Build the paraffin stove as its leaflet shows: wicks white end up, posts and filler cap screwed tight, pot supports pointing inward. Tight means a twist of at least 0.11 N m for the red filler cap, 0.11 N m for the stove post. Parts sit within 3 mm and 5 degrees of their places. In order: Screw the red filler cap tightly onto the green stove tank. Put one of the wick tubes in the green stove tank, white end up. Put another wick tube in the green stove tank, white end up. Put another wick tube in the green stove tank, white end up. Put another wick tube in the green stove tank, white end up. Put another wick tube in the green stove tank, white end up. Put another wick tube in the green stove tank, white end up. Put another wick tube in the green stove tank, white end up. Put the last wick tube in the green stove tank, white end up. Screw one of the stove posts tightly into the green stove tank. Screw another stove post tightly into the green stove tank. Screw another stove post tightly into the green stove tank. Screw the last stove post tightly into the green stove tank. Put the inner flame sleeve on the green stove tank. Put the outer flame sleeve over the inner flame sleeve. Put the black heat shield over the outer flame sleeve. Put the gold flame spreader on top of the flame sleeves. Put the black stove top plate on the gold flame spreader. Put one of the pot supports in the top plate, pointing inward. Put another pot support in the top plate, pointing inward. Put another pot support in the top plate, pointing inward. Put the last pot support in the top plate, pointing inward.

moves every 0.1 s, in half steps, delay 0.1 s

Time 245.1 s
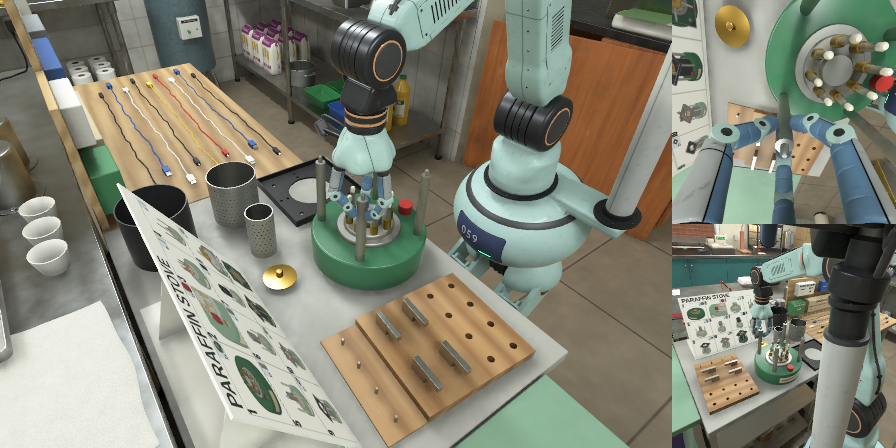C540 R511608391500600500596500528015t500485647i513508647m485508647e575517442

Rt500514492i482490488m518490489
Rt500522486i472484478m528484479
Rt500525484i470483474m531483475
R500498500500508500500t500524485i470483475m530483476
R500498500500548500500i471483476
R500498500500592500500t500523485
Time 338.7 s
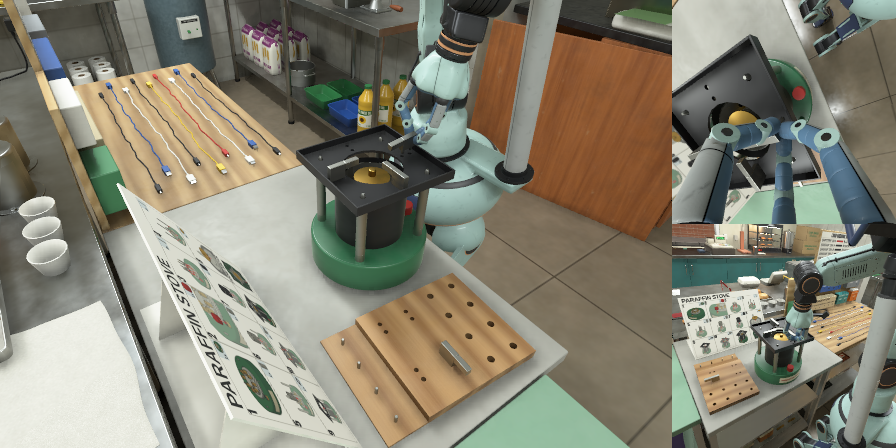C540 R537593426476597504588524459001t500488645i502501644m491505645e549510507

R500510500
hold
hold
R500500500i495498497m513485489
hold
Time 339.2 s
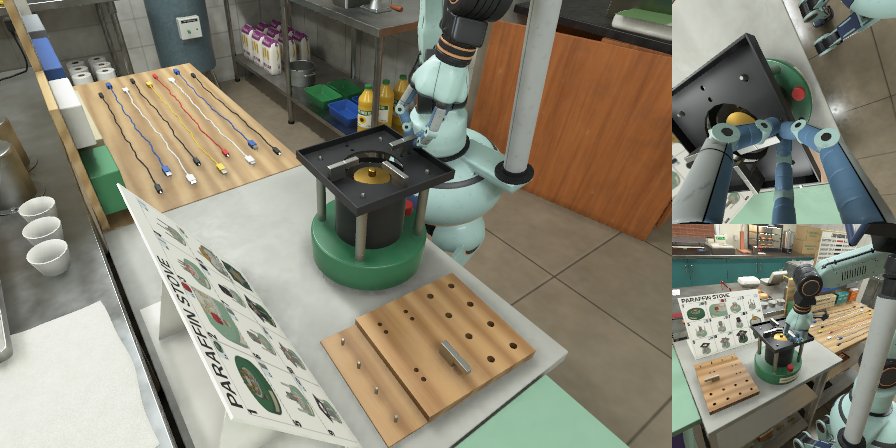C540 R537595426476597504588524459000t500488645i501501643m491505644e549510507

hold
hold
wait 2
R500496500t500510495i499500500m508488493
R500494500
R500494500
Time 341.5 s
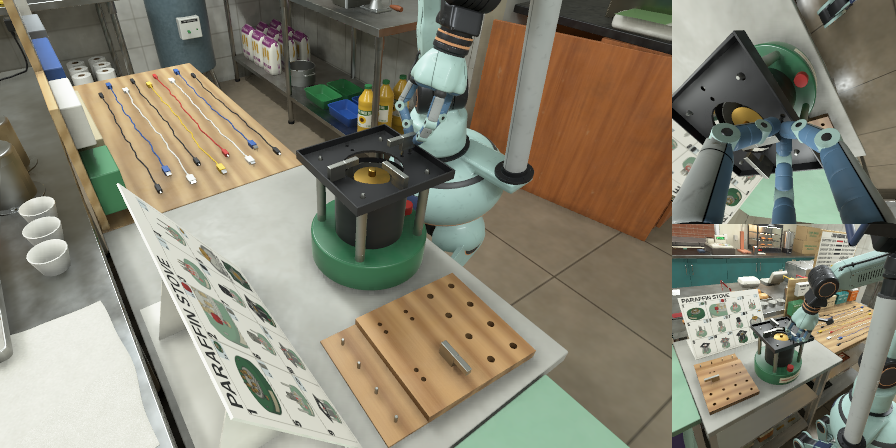C540 R537593426475596486586516451002t500487645i502501644m490506645e548511518

R500508500
R500508500
hold
hold
R500500500
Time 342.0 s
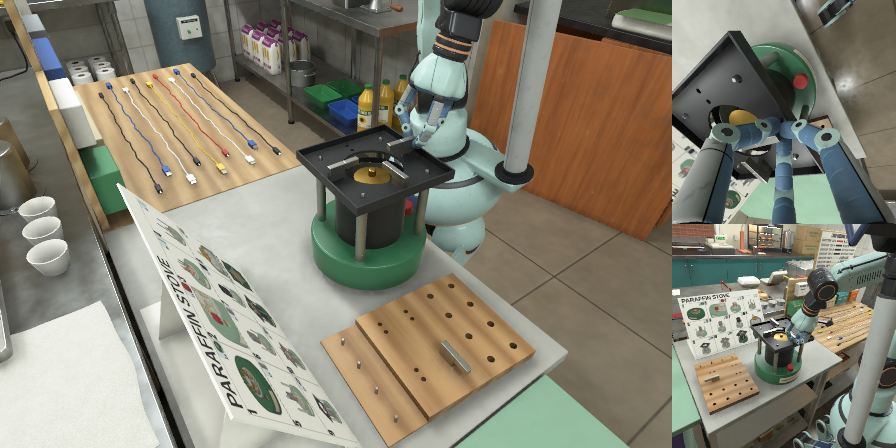C540 R537595426475596487586516451002t500487645i502501644m490506645e548511518

hold
Rt500508496i499499500m507492495
Rt500503499m502497499
Rt500499500i501501500m499500500
R500498500t500497500i503502500m497501500
Rt500497500
hold
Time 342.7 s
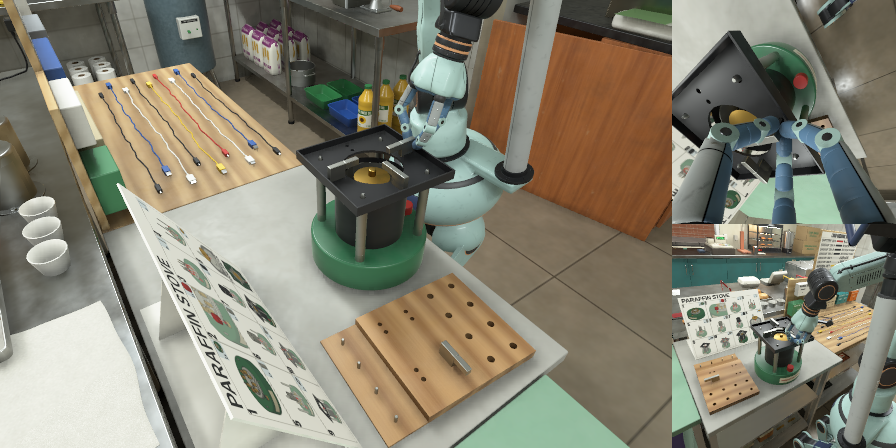C540 R537595426475596486586516451005t500485646i503502644m489507645e549511518

Ri502501500
Ri508505501m499501501
Ri509505501m498501501
Rt500499501i508504502
R500498500i506503502m498501501
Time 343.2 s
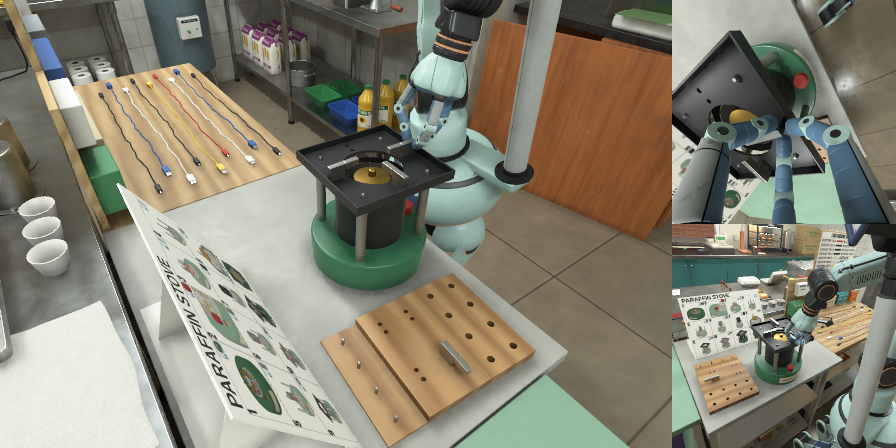C540 R537595426475596486586516451013t500483646i510506645m487508646e548511518

R500496500
R500494500
R500492500
R500492500
hold
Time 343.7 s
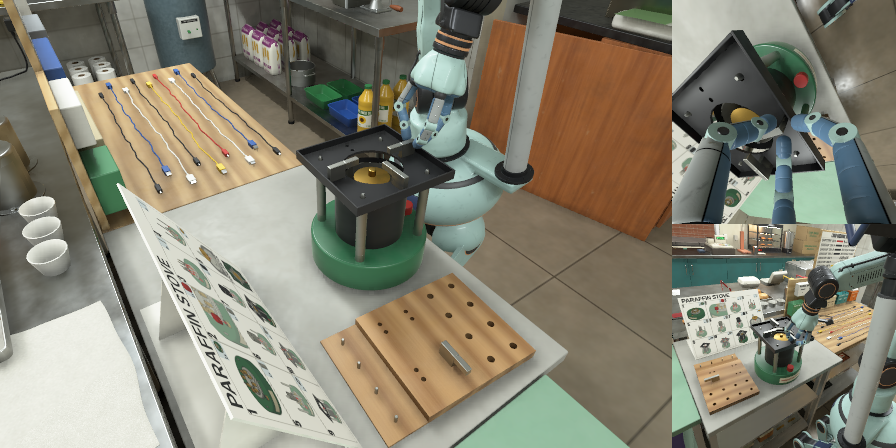C540 R537594426475596486586515451019t500482647i515509646m485508647e548511518

hold
hold
R500488500
R500476496
R502466474498502498500
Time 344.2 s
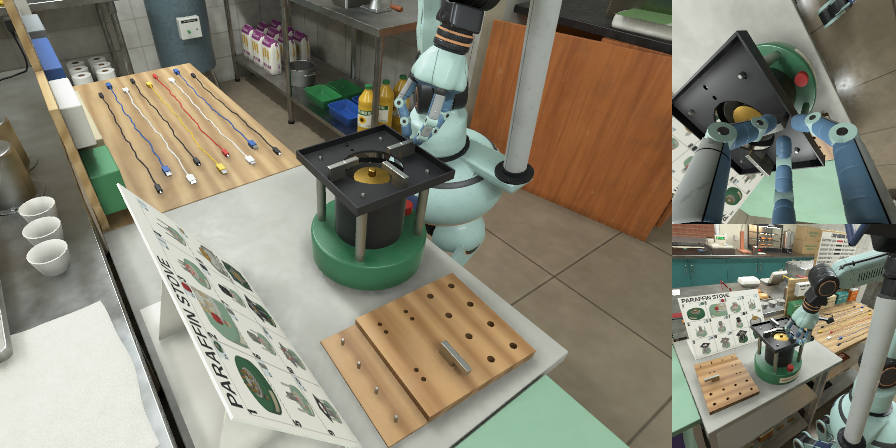C540 R537592426475596486585516450019t500482647i515509647m485508647e548511519

R506464444500506496500t500497500i503502500m497502500
R509480406500510494500
R508502378501516490500
R509520366501520488500
R511530364501522488500
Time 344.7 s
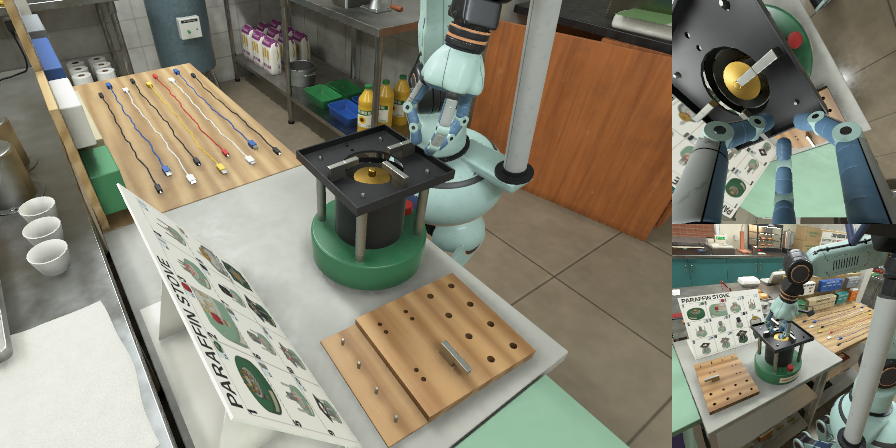C540 R539587404480597489581511442025t500479647i518511647m482510647e548510500

R511536368501524486500
R509542372501526486500
R509556374501526486500
R508570382501526486500
R507586396501524488500
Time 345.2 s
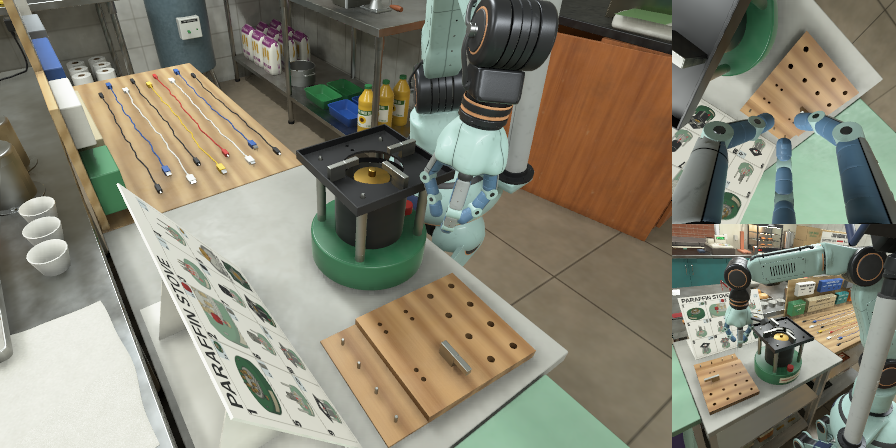C540 R542599369491599496567504425026t500479647i518511647m482510647e549521461

R506598412501522488500
R505612432501520490500
R503614452501518492500
R502598472500512494500
R501574486
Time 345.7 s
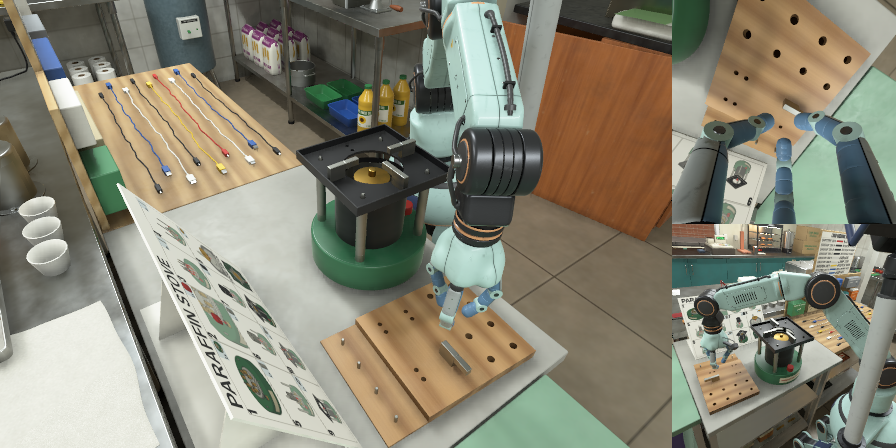C540 R544628350500600501551501414026t500479647i518511647m482510647e548543433

R498548496498502500500
R498532500
R500514500
R500504500500500500500
hold
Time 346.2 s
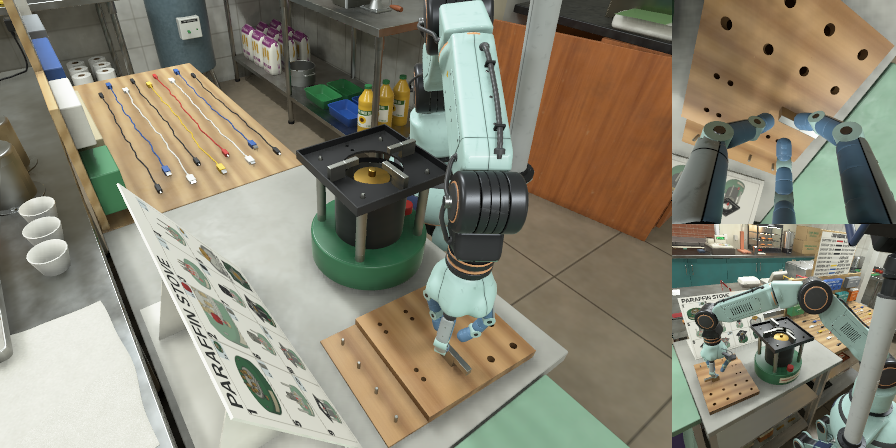C540 R544636349500600500550500414026t500479647i518511647m482510647e547546432

hold
R500514500
R500528498t500504500i496498500m503498500
R500530498t500504499i495497498m505497498
R500524500t500503500i497498500m503498500
Rt500505498i494497497m506497497
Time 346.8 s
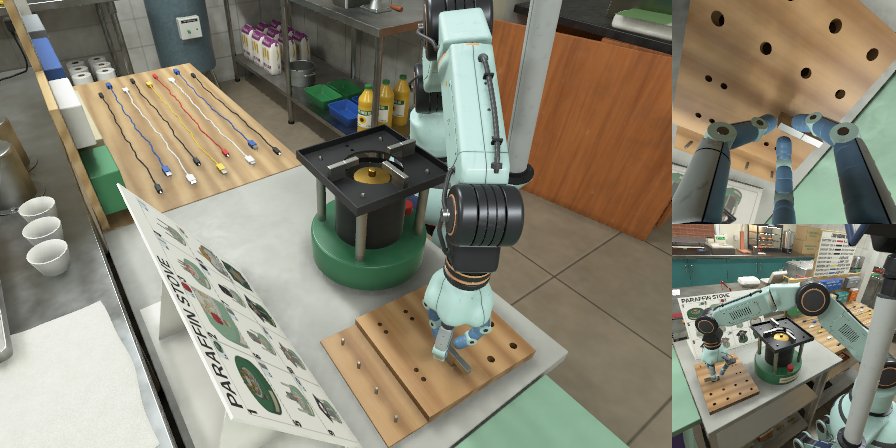C540 R544641349500600500550500414018t500483646i515509646m485508646e547547430

R500504502t500499500i501501500m499501500
Rt500499501i501500501m499501501
R500500500t500502501i499499502m501499502
hold
Rt500505500i496498500m504497500
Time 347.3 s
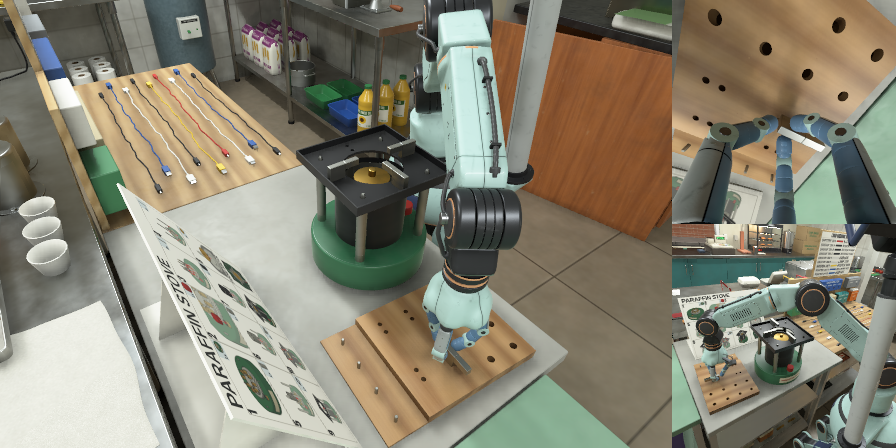C540 R544642349500600500550500414013t500486647i513507647m487507647e547548430

Rt500505500i495497500m505497500
Rt500501500i499499500m501500500
Rt500505497i492496495m508496495
Rt500510494i485492490m515492490
Rt500514492i481490487m520489487
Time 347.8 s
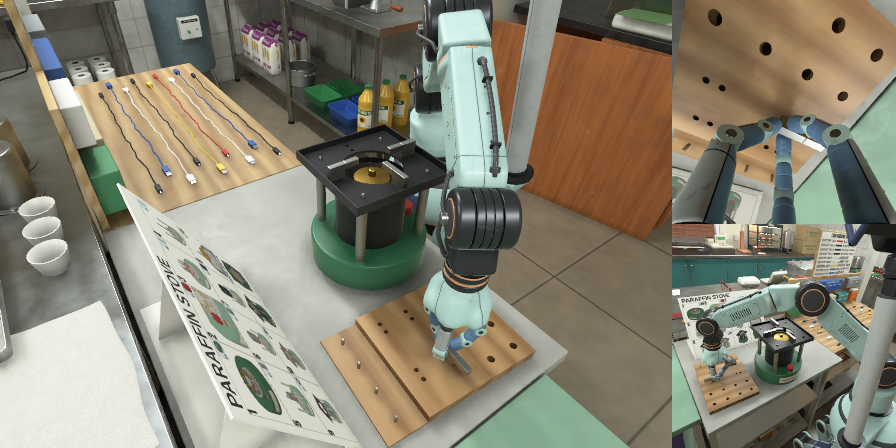C540 R544642349500600500550500414008t500489646i511506647m489506647e547548430

Rt500512493m519491488
hold
Rt500509495i481492489
Ri481493489m519493488
hold
R500496500
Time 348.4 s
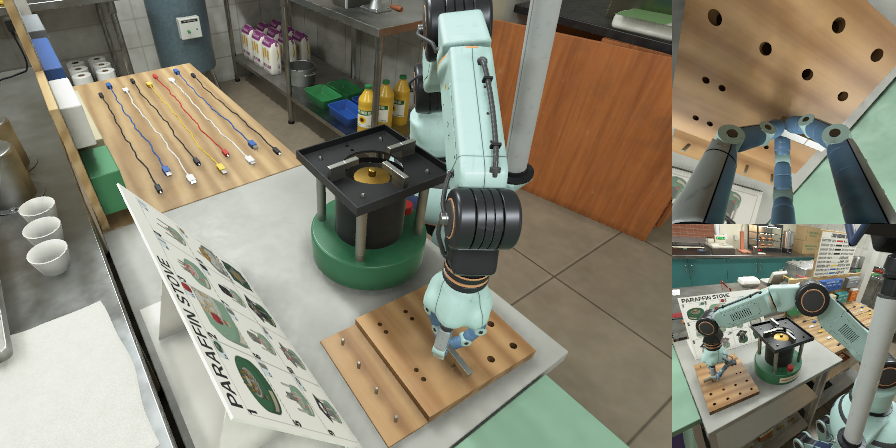C540 R544642349500600500550500414004t500492644i510504645m490504646e547548430

R500492500
R500484500
R500476500
R500460500i480494488m520494488
R500438500
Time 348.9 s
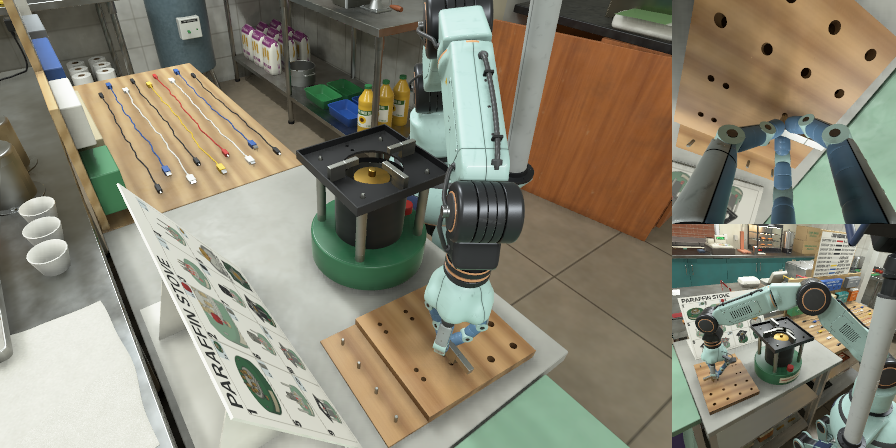C540 R544638349500600500550500414004t500492644i510504645m490504646e547546431

R498410506
R493386518
R484376531498498498500
R477378546
R469388564
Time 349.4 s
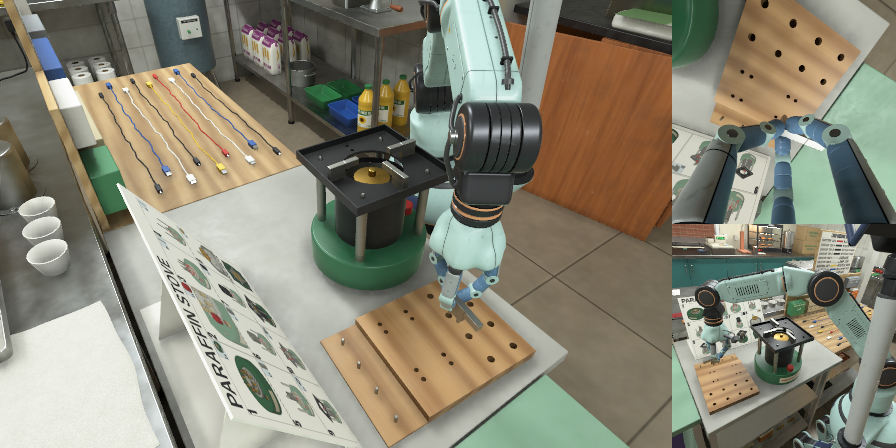C540 R542613353501600499551499414004t500492644i510504645m490504646e547537439

R462402580498500498500t500508496i480494488m521495488
R458418591
R451430603498498498500
R448442613
R446456615500500498500t500507496i480495488
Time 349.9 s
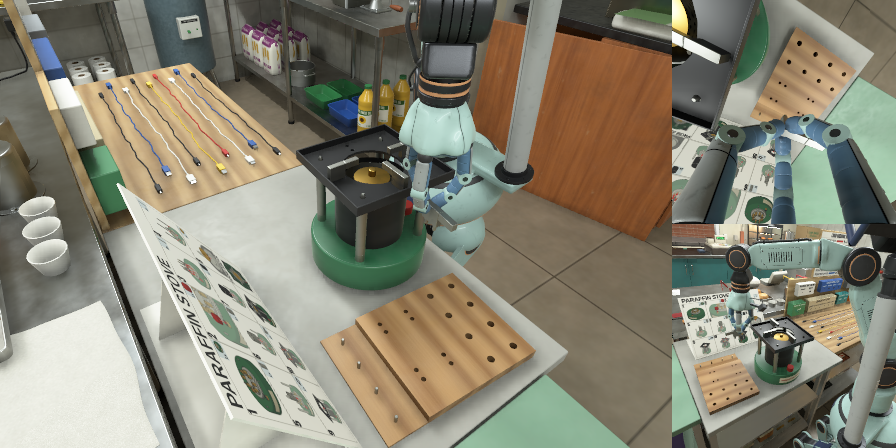C540 R532588375502600496552496414004t500492644i510505645m490504646e544520463

R444462618500500498500
R444466618498498498500
R443472620
R443482620500500500500t500506497i479495488m521495488
R446500615
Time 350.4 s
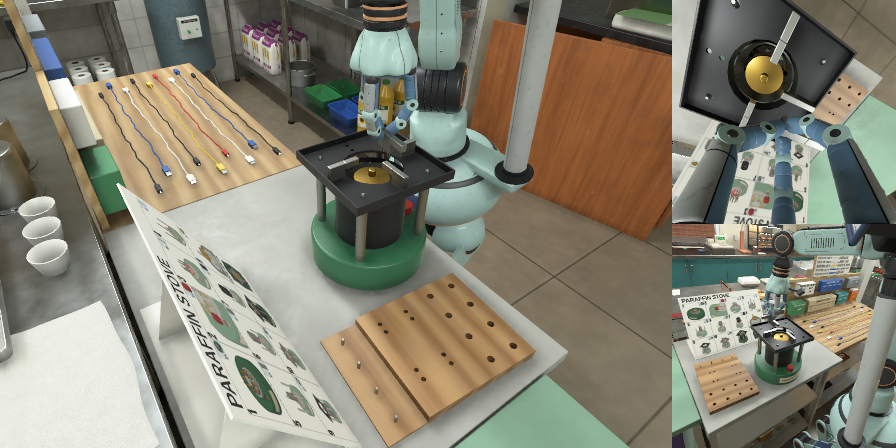C540 R516577410504600493552492415004t500492644i510505645m490504646e549510496

R448526609500500500500
R460546585
R476556550
R488554523
R495536508i479496488m521496487
